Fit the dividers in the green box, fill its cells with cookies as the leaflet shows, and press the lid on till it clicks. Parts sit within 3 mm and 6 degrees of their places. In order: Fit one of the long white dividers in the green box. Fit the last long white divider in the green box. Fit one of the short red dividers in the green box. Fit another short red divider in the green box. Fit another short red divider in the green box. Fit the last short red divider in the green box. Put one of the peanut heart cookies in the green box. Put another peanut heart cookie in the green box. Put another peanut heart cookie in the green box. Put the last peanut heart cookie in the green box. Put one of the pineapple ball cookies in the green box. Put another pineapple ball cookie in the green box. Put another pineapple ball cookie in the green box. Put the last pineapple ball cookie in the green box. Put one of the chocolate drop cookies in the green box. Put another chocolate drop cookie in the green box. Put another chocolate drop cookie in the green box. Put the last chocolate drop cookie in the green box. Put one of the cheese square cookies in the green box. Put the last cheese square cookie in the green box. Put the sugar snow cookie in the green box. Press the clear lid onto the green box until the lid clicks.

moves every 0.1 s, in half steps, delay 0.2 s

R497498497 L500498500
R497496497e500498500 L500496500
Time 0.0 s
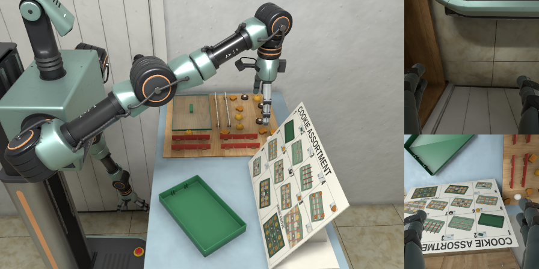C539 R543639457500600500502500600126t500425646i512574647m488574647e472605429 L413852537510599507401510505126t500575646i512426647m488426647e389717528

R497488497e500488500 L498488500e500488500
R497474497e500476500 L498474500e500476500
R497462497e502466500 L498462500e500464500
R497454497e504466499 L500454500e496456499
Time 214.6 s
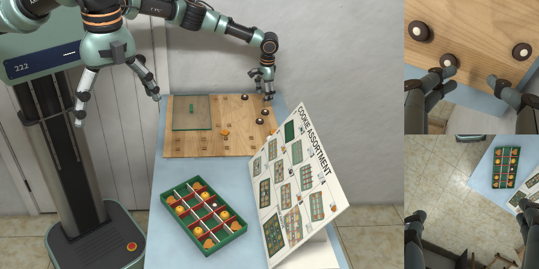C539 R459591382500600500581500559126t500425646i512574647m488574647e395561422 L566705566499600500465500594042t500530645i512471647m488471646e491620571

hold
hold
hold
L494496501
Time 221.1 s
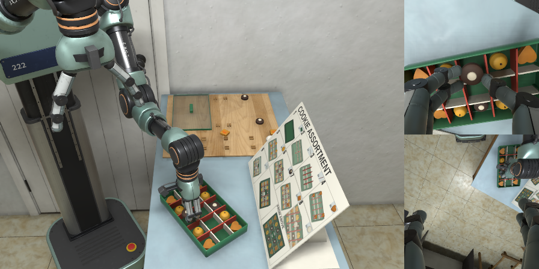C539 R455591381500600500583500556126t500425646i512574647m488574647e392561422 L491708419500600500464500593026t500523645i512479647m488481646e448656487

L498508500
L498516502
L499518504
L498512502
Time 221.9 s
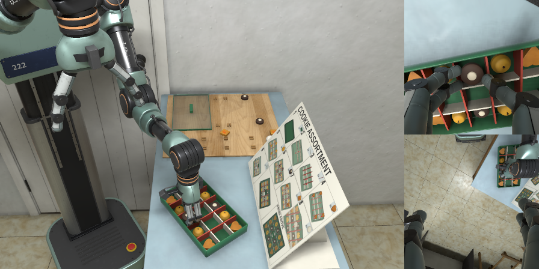C539 R455591381500600500583500556126t500425646i512574647m488574647e392561422 L491712419500600500464500593028t500524646i512478647m488480646e449656487

Lt500505500i500494500m500495500
Lt500509500i500490500m500490501
Li500493499m500492500
Lm500494500
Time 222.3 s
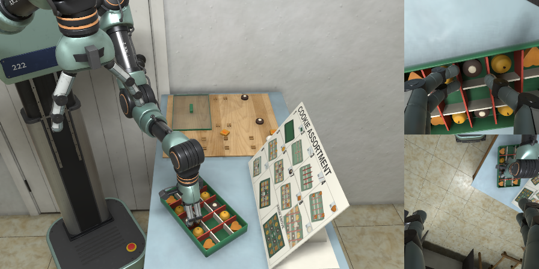C539 R455591381500600500583500556126t500425646i512574647m488574647e393561422 L491712419500600500464500593039t500529646i512472647m488474646e449656487

Lt500501500m500497500
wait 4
L498498502
hold
L500498502
hold
hold
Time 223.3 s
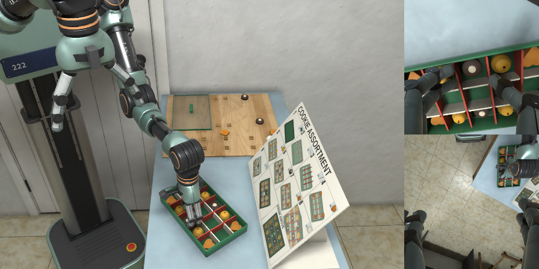C539 R455591381500600500583500556126t500425646i512574647m488574647e392561422 L491712419500600500464500593048t500533646i512468646m488468647e449656487

L501480508t500496500i500504500m500503500
L508462519t500496499i500502500m500502500
L523462547500498500500t500497500i500503500m500503500
L536476573500494500500t500497500
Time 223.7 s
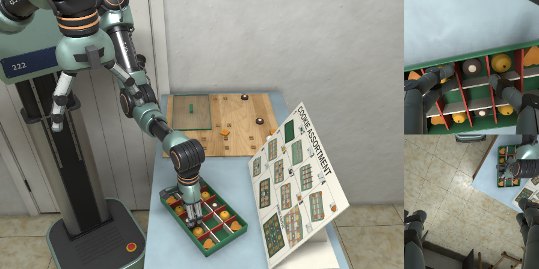C539 R455591380500600500583500556126t500425646i512574647m488574647e393561422 L492710420500600500464500593045t500532646i512469646m488469647e449657488

L548488595500494502500t500495499i500503499m500504499
L553494600500494502500t500501500i500501500m500501500
L555498602502492500500t500502500
L555498602502492500500
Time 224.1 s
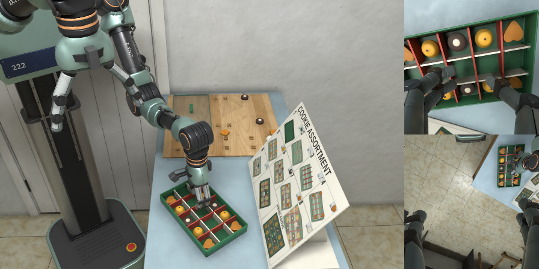C539 R455591381500600500583500556126t500425646i512574647m488574647e393561422 L500705435500600499461501592038t500527645i512472646m488472646e456661502

L555498604500492500500
L555498604500492500500
L553498602500492500500
L553498602500492500500
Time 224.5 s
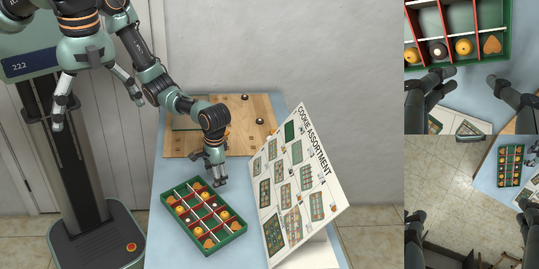C539 R455591381500600500583500556126t500425646i512574647m488574647e392561422 L512706456500600500456500590041t500530645i512471646m488472647e467662522

L553498604500494500500
L553498602500494500500
L555496604500492500500
L553496602500492500500
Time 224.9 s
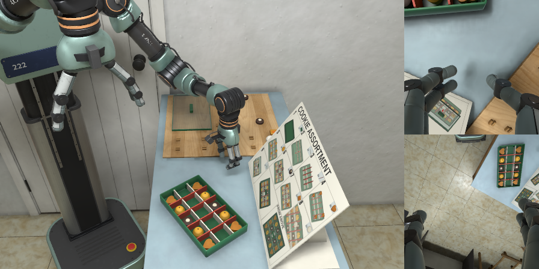C539 R455591381500600500583500556126t500425646i512574647m488574647e392561422 L525706479500600500451500587041t500530645i512471646m488472647e478654543

L553498602500492500500
L553498602500492500500
L555496604500492500500
L553496602500494500500
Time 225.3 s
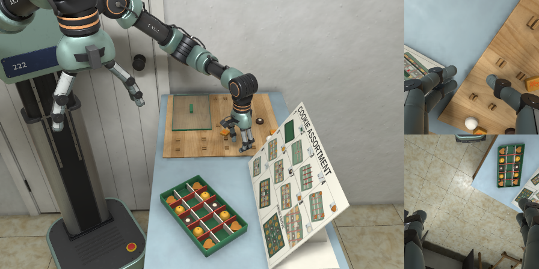C539 R455591381500600500583500556126t500425646i512574647m488574647e392561422 L537706500500600500446500584041t500530645i512471646m488472647e485639561

L553496604500492500500
L553498604500492500500
L553496604500492500500
L553496604502494500500
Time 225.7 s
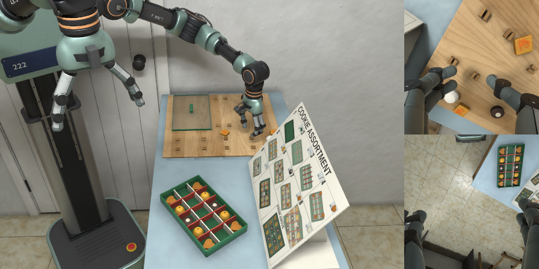C539 R455591381500600500583500556126t500425646i512574647m488574647e392561422 L549706521500600500441500581041t500530645i512471646m488472647e490624570

L551496603502494498500
L549498603500492498500
L546496608500492500500
L538496609500492500500
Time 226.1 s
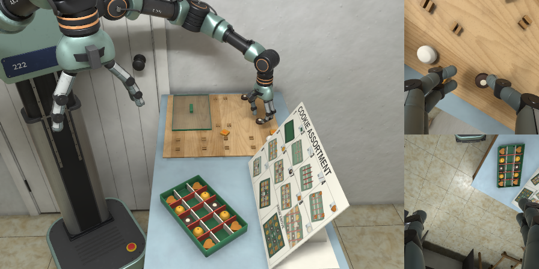C539 R455591381500600500583500556126t500425646i512574647m488574647e392561422 L559706539500600500438500578041t500530645i512471646m488472647e492618571

L518498609502492500500
L497498606502494500500
L479496585502496498500
L473494562502496498500
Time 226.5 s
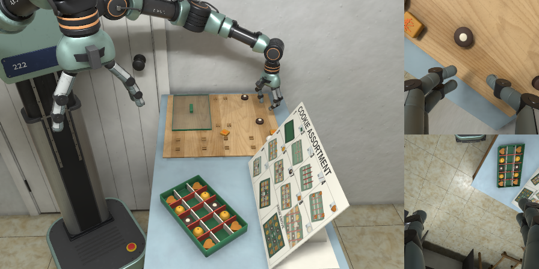C539 R455591381500600500583500556126t500425646i512574647m488574647e392561422 L567706562499600500433500575041t500530645i512471646m488472647e492617571

L477496531
L487496508
hold
hold
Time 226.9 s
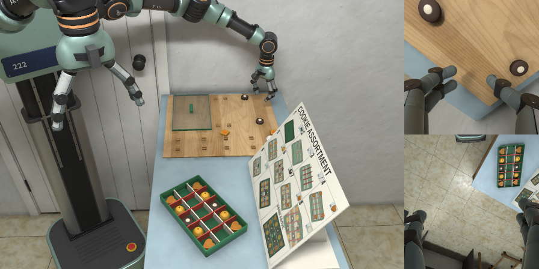C539 R455591381500600500583500556126t500425646i512574647m488574647e392561422 L563706573500600500432500573041t500530645i512471646m488472647e492610575

hold
hold
L492494501
L490494500
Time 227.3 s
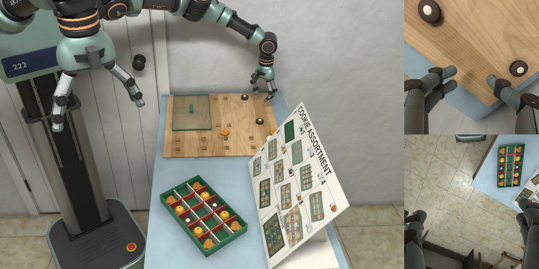C539 R455591381500600500583500556126t500425646i512574647m488574647e392561422 L563706572500600500432500573041t500530645i512471646m488472647e492610575

hold
hold
hold
hold
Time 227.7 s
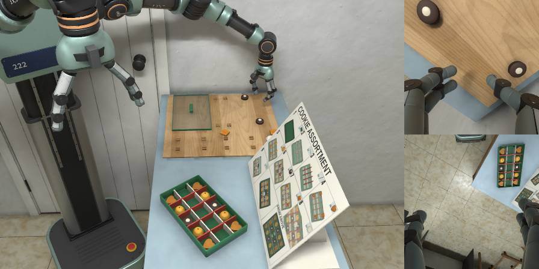C539 R455591381500600500583500556126t500425646i512574647m488574647e392561422 L563706572500600500432500573041t500530645i512471646m488472647e492609575

B501497505
B505489519
B510480537
B513474547
B512475545
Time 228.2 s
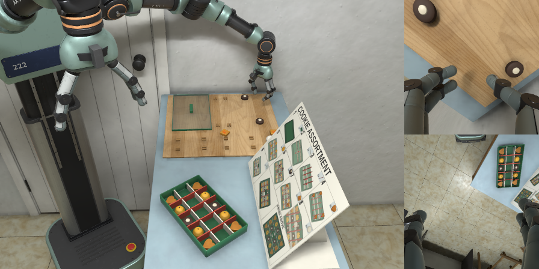C539 R459591382500600500581500559126t500425646i512574647m488574647e395561419 L559706577500600500429500571041t500530645i512471646m488472647e487609578

B508482531
hold
hold
hold
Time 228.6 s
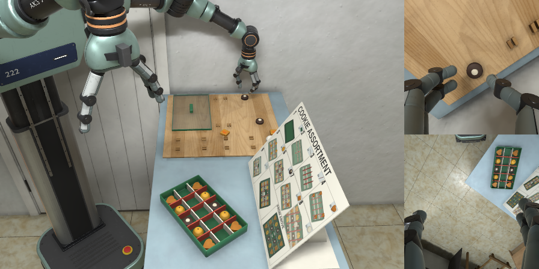C539 R466592381500600500574500567126t500425646i512574647m488574647e399561415 L545705587500600501422500563041t500530645i512471646m488472647e476609581

hold
hold
L492490494500500500500
hold
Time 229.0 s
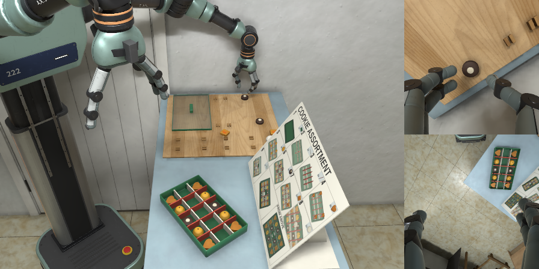C539 R468591385500600500574501568126t500425646i512574647m488574647e399561415 L547706589500600500422500563041t500530645i512471646m488472647e476609581

hold
hold
L496498502
hold
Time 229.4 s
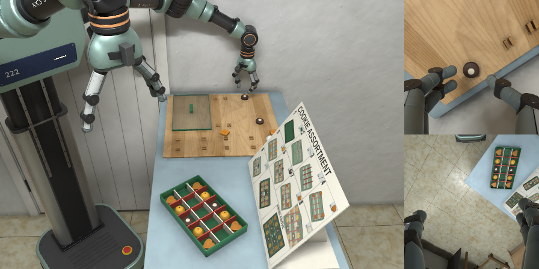C539 R467591383500600500574500567126t500425646i512574647m488574647e399561415 L546705588500600500422500563041t500530645i512471646m488472647e476609581

L496502500
L496510500
L496522500
L498526502
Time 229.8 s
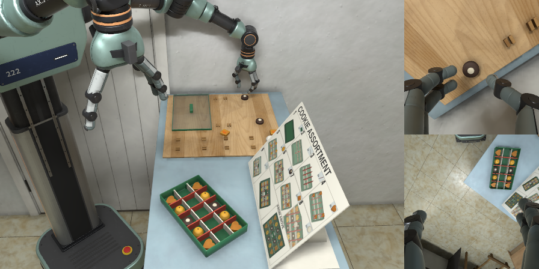C539 R467591383500600500574500567126t500425646i512574647m488574647e399561415 L546707589500600500422500563041t500530645i512471646m488472647e475612581

R494500502 L498532502
L496534500
L494530498
L494522498
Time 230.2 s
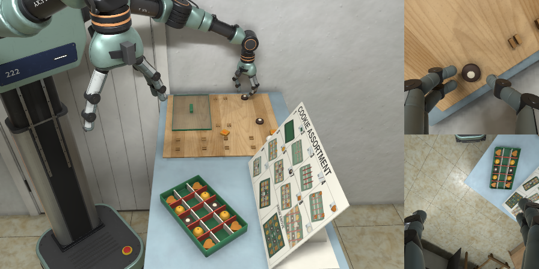C539 R467591383500600500574500567126t500425646i512574647m488574647e399561415 L547714589499600500422500563041t500530645i512471646m488472647e475622576

L496510498
hold
hold
Lt500498500i500502500m500502500
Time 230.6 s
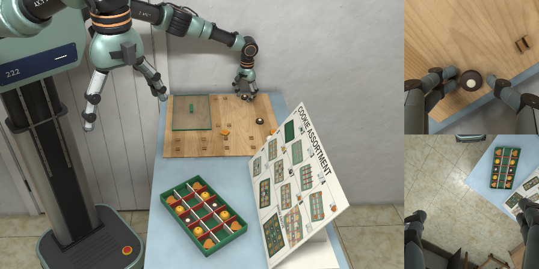C539 R467591383500600500574500567126t500425646i512574647m488574647e399561415 L547717588500600500422500563041t500530645i512471646m488472646e476625573

Lt500495500i500505500m500505500
hold
Lt500495500i500505500m500505500
Lt500499500i500501500m500501500
Lt500496499i500503499m500503499
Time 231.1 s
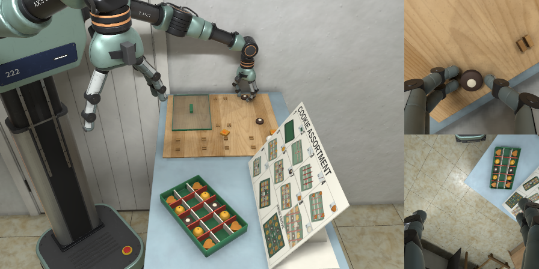C539 R467591383500600500574500567126t500425646i512574647m488574647e399561415 L547717588500600500422500563031t500524645i512477646m488476647e476625573

Lt500496499i500503499m500504499
hold
hold
hold
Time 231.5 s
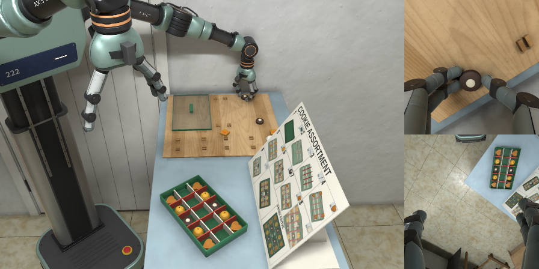C539 R467591383500600500574500567126t500425646i512574647m488574647e399561415 L547717589500600500422500563027t500522645i512479646m488477646e476625573

Lt500497499i500501500
hold
L496496498
Lm500504500
Lt500498500
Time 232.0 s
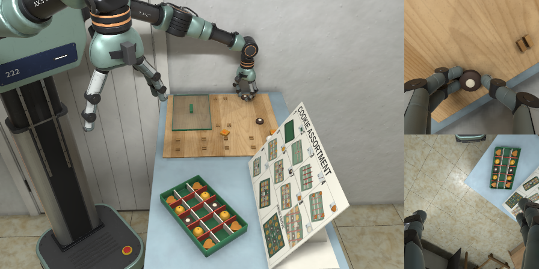C539 R467591383500600500574500567126t500425646i512574647m488574647e399561415 L547717589500600500422500563026t500522645i512480645m488477646e476625573

hold
L496496500t500497500i500501500m500504499
hold
L496478500
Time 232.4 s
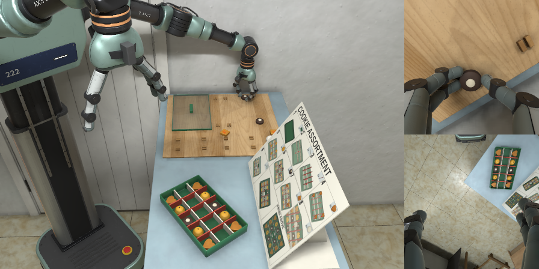C539 R467591383500600500574500567126t500425646i512574647m488574647e399561415 L547717588500600500422500563026t500522645i512481645m488478647e476625573

L496458496
L499444480
L500446454t500498499
L503460424m500503499
